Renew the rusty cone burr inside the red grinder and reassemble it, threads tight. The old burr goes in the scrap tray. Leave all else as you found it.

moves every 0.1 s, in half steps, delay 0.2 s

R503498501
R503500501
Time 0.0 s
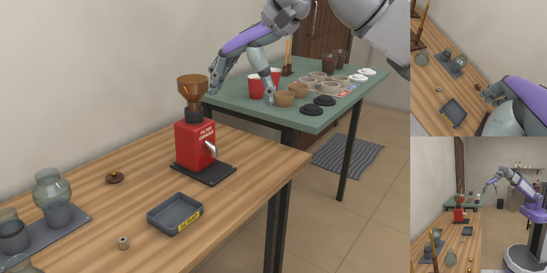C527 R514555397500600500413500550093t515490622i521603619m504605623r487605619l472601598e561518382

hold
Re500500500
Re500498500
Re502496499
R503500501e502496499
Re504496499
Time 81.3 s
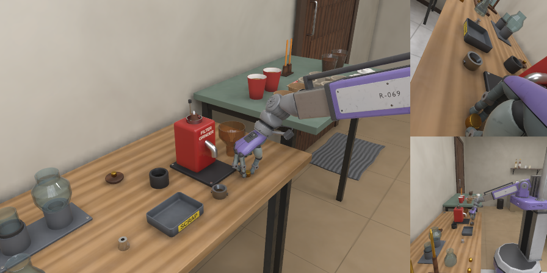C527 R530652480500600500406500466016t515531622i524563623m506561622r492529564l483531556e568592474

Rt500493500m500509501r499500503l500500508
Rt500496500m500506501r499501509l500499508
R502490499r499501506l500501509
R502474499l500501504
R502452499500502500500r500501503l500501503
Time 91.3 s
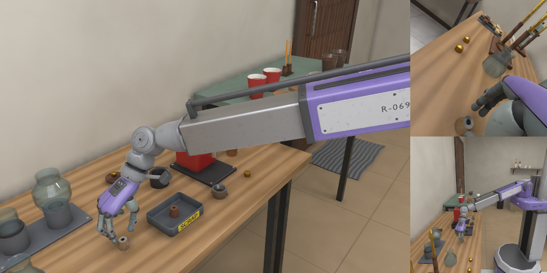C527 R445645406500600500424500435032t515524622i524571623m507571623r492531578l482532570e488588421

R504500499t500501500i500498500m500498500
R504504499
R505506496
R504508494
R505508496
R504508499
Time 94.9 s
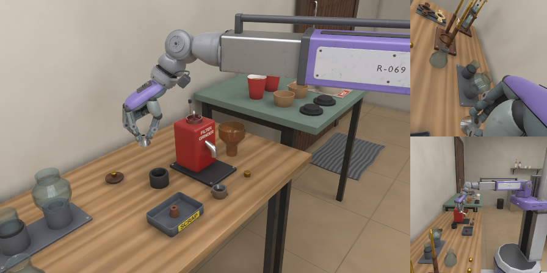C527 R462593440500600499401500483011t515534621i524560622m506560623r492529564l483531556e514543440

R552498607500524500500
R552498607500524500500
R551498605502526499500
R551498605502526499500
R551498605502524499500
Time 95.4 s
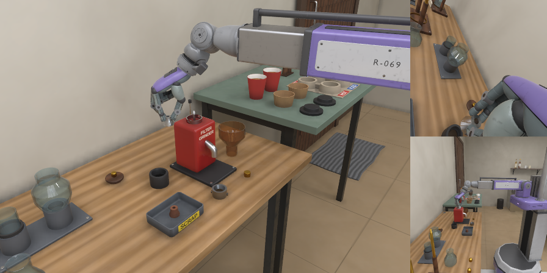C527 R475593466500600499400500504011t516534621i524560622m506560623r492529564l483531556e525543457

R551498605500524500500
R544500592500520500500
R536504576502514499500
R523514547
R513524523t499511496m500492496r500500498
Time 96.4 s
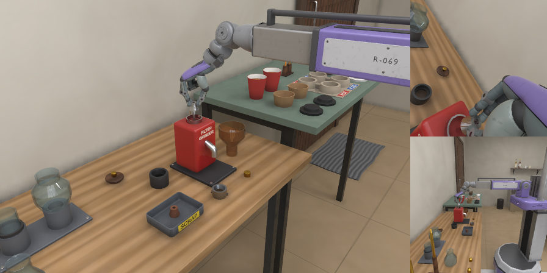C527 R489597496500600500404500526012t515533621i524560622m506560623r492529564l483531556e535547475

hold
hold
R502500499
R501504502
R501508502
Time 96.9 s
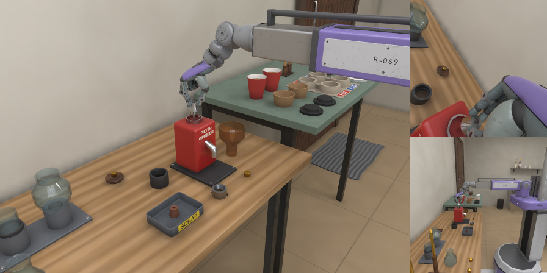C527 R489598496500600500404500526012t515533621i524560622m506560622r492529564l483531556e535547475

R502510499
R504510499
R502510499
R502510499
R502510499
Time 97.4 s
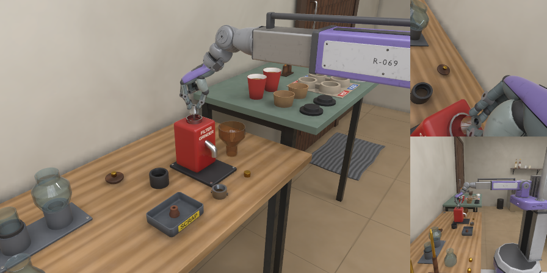C527 R488600496500600500404500526012t515533621i524560622m506560622r492529564l483531556e535549475

R502508499
R502508499
R502508499
R502510499
R502510499
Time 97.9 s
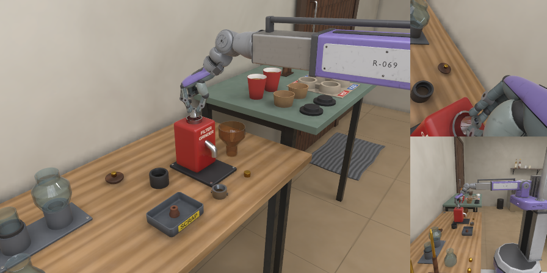C527 R488603496500600500404500526012t515533621i524560622m506560622r492529564l483531556e535552475

R502510499
R503508501
R503508501
R502510499
R502510499t501509497i498495499m500494498
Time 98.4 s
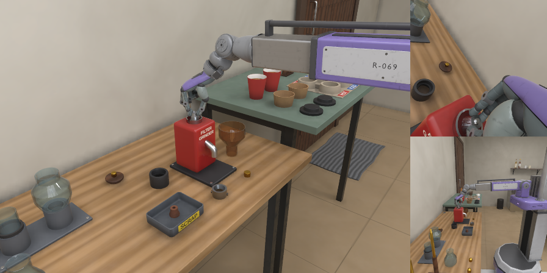C527 R488606496500600500404500526012t515533621i524560622m506560622r492529564l483531556e535554475

R502508499
R502498499t501511497
Rt501512496i499494498m500493497
hold
hold
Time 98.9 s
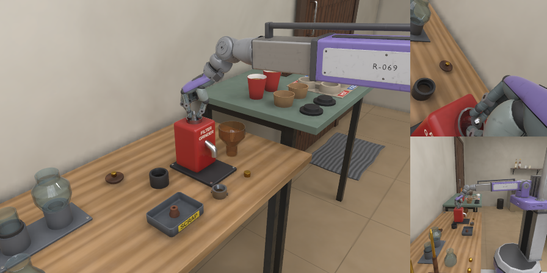C527 R488607496500600500404500526012t515533621i523559622m506560622r492529564l483531556e535555475

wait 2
Rm500494498
R503498501500498500500t500506498i500497499m500497499r500500499
Rt500499500i500501500m500500499r500499500
Rm500501500r499500500
Rt500499500r500500499
R502496499t500499500i500501500m500501500
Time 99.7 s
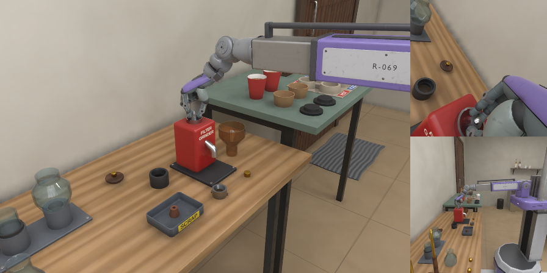C527 R488607496500600500403500525015t515531621i523561622m506561622r492528564l483531556e535555476

Rt500498500i500501500m500502500
R502498499t500496500i500504500m500504500
R502498499t500499500i500501500m500501500
R502484499t500497500i500504500m500505500r500500503l500500502
R502466499t500495500i500507500m500507500r499500503l500500508
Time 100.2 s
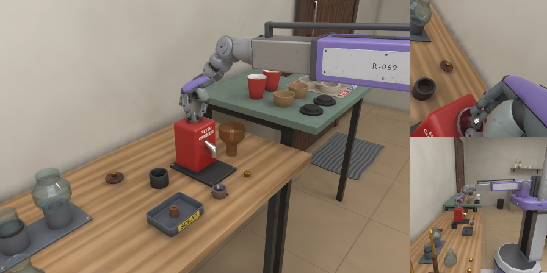C527 R488607496500600500403500525021t515528621i523564622m506564623r493528564l483531556e535555475

R508446497501498502500r499501508l500500506
R517436494500496500500m500504500l499501509
R541446485500490500500i500502501
R568472475500484500500r500501503
R590496465500478500500r500501503
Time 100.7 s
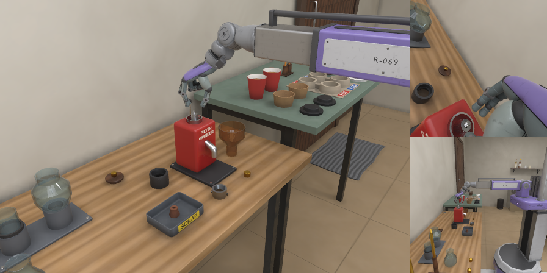C527 R492595495500600500403500522033t515524621i523571623m506572623r492529573l482531566e538545475

R598512460500476500500r500501503l501501502
R600528459500476500500l501501502
R597544463499474498500r499501502l500501502
R586562467499474498500
R575580471497474499500
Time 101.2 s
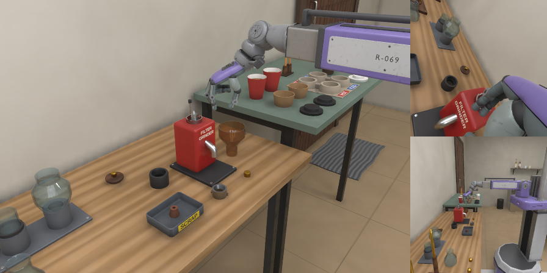C527 R515599485499600501400499502033t515523621i523572623m506572623r492531577l482532569e560549469

R558592479497474499500
R545602484500474500500l501500501
R530606489500474500500
R516610492499476498500
R508606497499478498500
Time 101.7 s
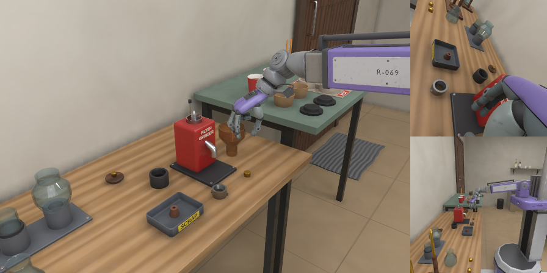C527 R529623480499600500402499480033t515523621i523572623m506572623r491531578l482532570e570568469

R504600499500482500500
R503578501500488500500
R502558499
R502530499
hold
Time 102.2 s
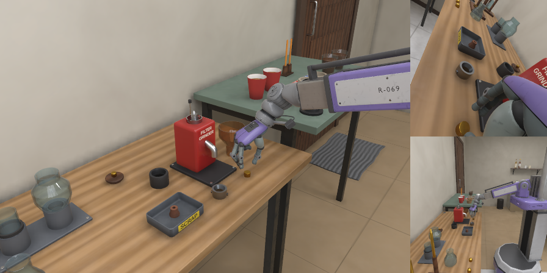C527 R530646479500600500406500467033t515523621i523572623m506572623r491531579l482532570e569587473

hold
R500498500
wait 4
R500500500
hold
hold
hold
R502500499t500501501i500499500m500498501
R504504499t501504500i500496500m500498500r500500499l501500500
R504508499t500501500i500499500m500499500
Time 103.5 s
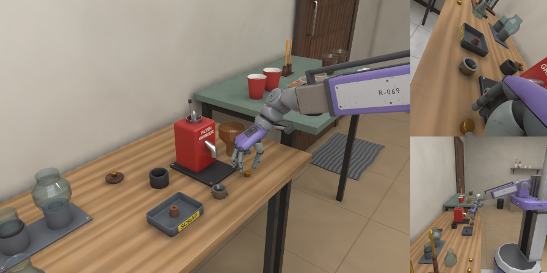C527 R530647479500600500406500467033t515523621i523572623m506572623r491531579l482532570e568588473

R502510499
R502510499t500499500l500500501
R502510499
R502512499
R500512500
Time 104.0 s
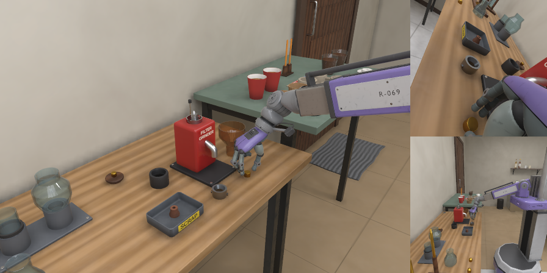C527 R530650479500600500406500467031t515525622i523571623m506571623r491531578l482532570e569590473

R500510500t500502500i500495500m500498500
R500504500500498500500t500504500i500493500m500495500
Rt500504500i500492499m500495500
Rt500504500m500495500
R502500499t500504500m500495500
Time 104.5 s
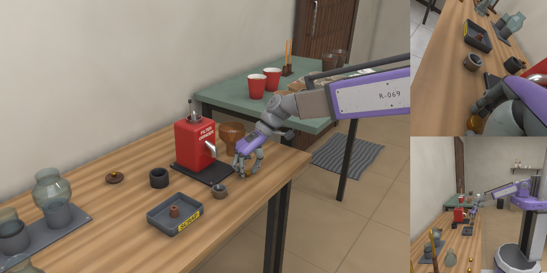C527 R530652479500600500406500466024t515527622i523565623m506567623r491532578l481532571e568592474

hold
Rt500501500i500502501m500499500
Rt501506498i500499500m500497498r500499498l501500499
Rt501510497i500496499m500495498r500499496l502499496
R500498500t500505499i500498500m500497499
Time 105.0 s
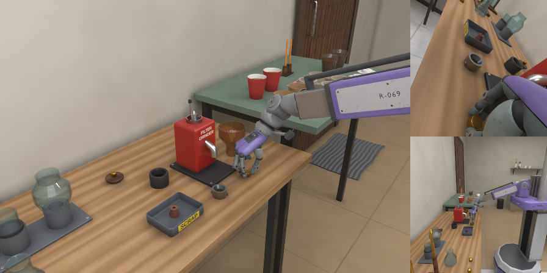C527 R530652479500600500406500466017t515530622i523563623m506563623r491531578l481532571e568592473

R500484500t500505499m500497499r500499496l502499496
R500464500500498500500t500506498i499498499m500495498r500499496l502500496
R502434499500494500500t500507497i499497499r500499496l501500496
R503406501500488500500r500499496l501499496
R498388501500482500500t500509497i500495499m500493498r500499496l501499496
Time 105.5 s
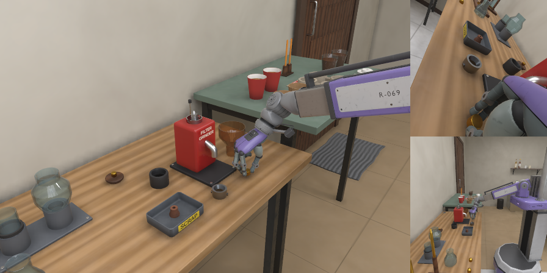C527 R530648479500600500406500465015t515532621i523562623m506562623r491530573l483531564e568587474

R492382503500480500500t500510497i500494499r500499496
R483380506500478500500t501512497i499494499m499492497r500499496
R472382512500478500500t501513496m499492497r500500496l500501499
R456392518500478500500r500500496l500501499
R441402524498478501500r500500496l500501499
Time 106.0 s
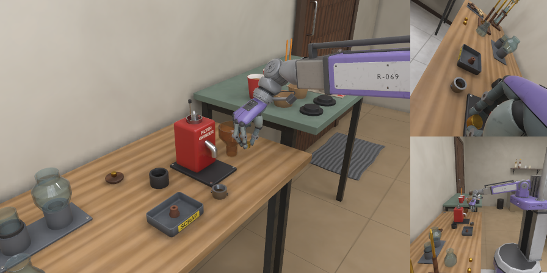C527 R528620480500600501413500451013t516533621i524561622m506562623r492528568l484530559e564563477

R422418531498478501500
R407432538498478501500
R398454541500480500500
R394470543500480500500
R401486538500482500500
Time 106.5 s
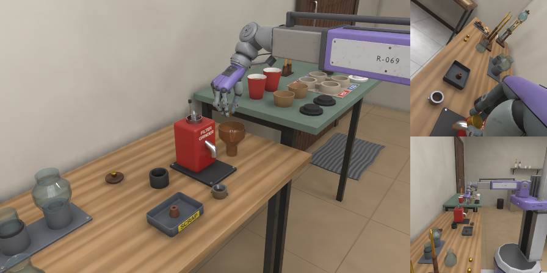C527 R510598487500600500424500435013t516533621i523560622m506561623r492528565l483531557e542547491

R416498533501484502500
R444512522501490502500
R472524512
R492522503t500512496r500501497
Rt499508497i500497499m500494497
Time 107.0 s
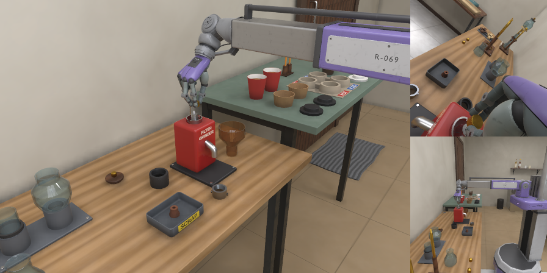C527 R489598496501600500433500426013t516533621i523560622m506561623r492528565l483531557e522548501

R504500499
hold
Rm500494498
hold
R502498499500498500500
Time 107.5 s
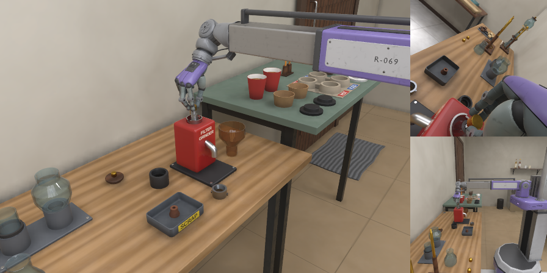C527 R488600496500600500433500426013t515532621i524560622m506562622r492529564l483531556e522549500

hold
R504496499
R504496499
hold
hold
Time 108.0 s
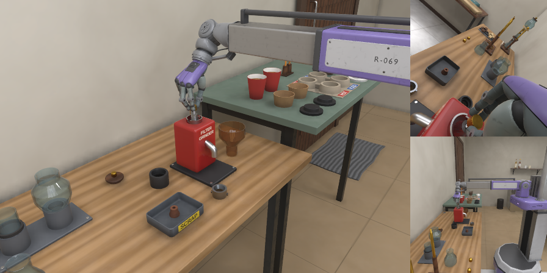C527 R489600496500600500433500425013t515532621i524560622m506562623r492529564l483531556e522549501

hold
R503498501
R503500501500496500500
R503504501500482500500
R502506499500468500500
R502506499500462500500
R502506499498460501500
R502506499498460501500
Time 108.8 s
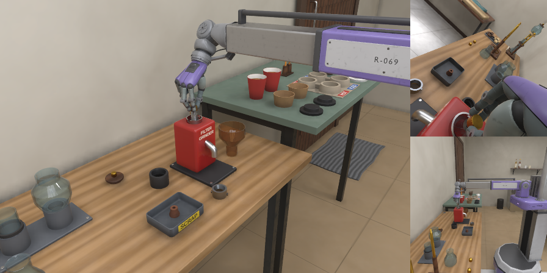C527 R489601496500600500445500416013t515532621i524560622m506562623r492529564l483531556e518550503

R502508499500460500500
R502508499500460500500
R502504499500464500500
Rt501510497
R502502499t501512496i499496499m500493497
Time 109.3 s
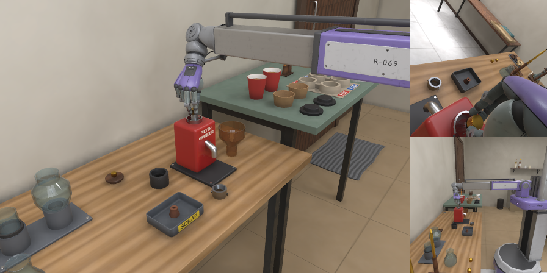C527 R489603496499600500477499403013t515532621i524560622m506561622r492529564l483531556e509552506

Rt500513496i499495499
hold
R502498499500500500500
hold
hold
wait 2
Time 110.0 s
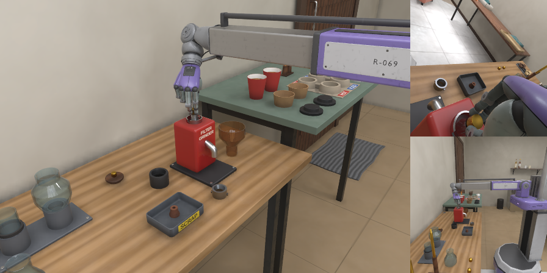C527 R489603496500600500483499402012t516533621i524560622m506560622r492529564l483531556e508552507

hold
R502500499500544500500t500515495i498495499
R504500499500588500500t500516494i498494498m500492497
R503500497500614500500
R503500497501616502500
R501500497501616502500
R502500499501616502500
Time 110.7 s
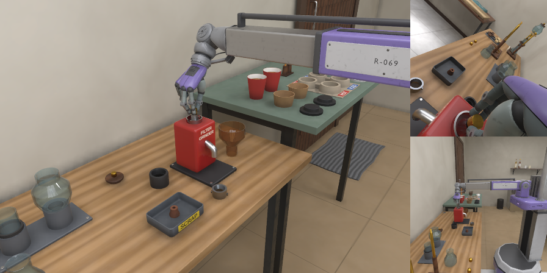C527 R489603496500600500425500434012t514533621i523560622m506561622r492529564l483531556e524552499

R502500499500616500500
R501500497502618499500
R501500497503616501500
R501500497503614501500
R502500499503614501500
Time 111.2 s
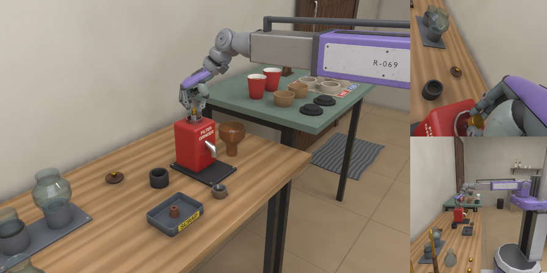C527 R488604496501600500404501527012t514533621i523560622m506561622r492529564l483531556e534552475

R502500499502616499500
R502500499502616499500
R502500499502616499500
R502500499502616499500
R502500499502618499500
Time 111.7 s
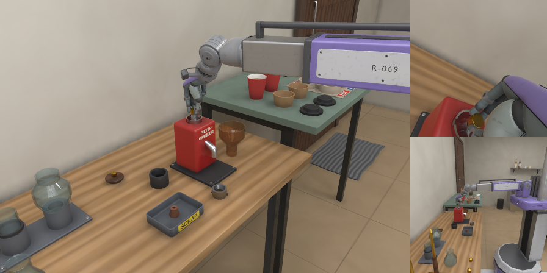C527 R488604496500600499469501595012t515534621i523561622m506562623r492529564l483531556e521552457

R502500499502616499500
R502500499501618497500
R502500499499616498500
R504500501499616498500t501510497i499494499m500492497r500500499
R504500499499614498500t500504499i500498500m500497499l500500501
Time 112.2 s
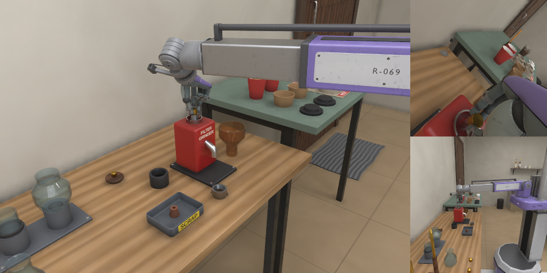C527 R488604496500600500563500577012t515534621i523561622m506562623r492529564l483531556e496552460

R504500499499608498500t499500500i500501500m500501500r499500500l500500499
R504500499499572498500t499500500r499500500l501500500
R504500499497524499500t499500500i499501500m500502500r500500499l501500500
R504498499498462501500t500500499r501500500
R502498499498412501500t500498499i500502499m500503500
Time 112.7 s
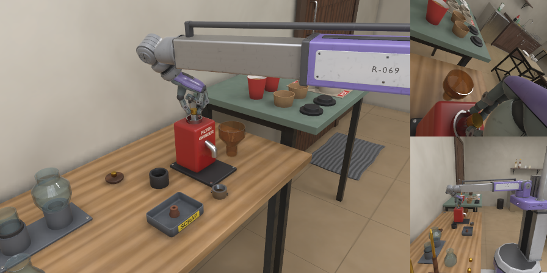C527 R488604496501600500598499519016t515532622i524563623m506563623r492529564l483531556e483553474

R504496499500386500500t500496499i500504499m500504500
R502496499502380499500m500503500
R502496499503378501500t500498500m500502500r499500503l500500505
R502496499501380502500t500499501i500501500r499501507
R503496501501378502500t500499501m500501500r499501505l499501509
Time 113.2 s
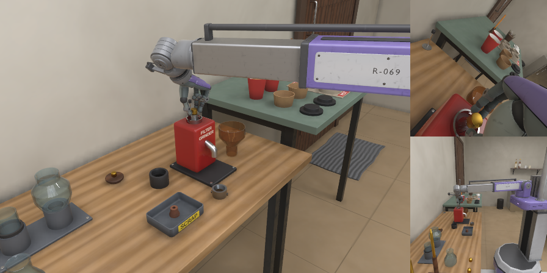C527 R488604496501600499547500588024t515528621i523567622m506567623r492529566l483531557e500552458

R503496501501378502500r500500503l499500505
R504496499501378504500r500501503l500500506
R504496499501380504500i500501500r500501503l500500505
R504494501501380504500r500501503
R503494503501380502500r499501503
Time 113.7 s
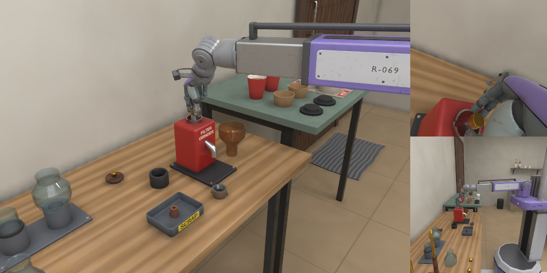C527 R488604495502600500448501585026t515527622i523568622m506568623r492530574l482531567e526552459

R501494504499378503500r499501503l500501502
R501496504499378504500
R501496502498378505500r500500501l500501502
R501496502499380503500
R499494503498380501500
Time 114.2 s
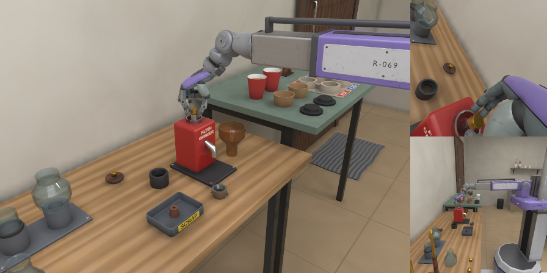C527 R489604495501600501400501499026t515527622i523569622m506568623r491532578l482532570e534552481

R501494502498380501500
R501496502496378501500
R501496502498378501500t500501500i500502500m500499500
R501496502497380499500t500504500i500498500m500496500
R500496500497388499500i500494500m500496500
